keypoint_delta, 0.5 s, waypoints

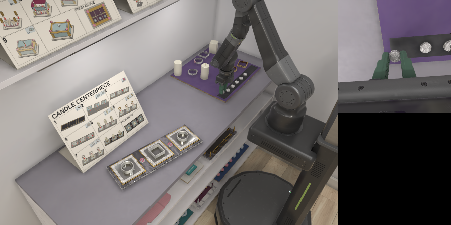R 293 1052 1301, 0 100 0, 63 0 77, 20. Base. Camera 1107, 0 68 73, 100 1 0

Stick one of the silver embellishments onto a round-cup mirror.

R374480356505499508495499490 B500500500
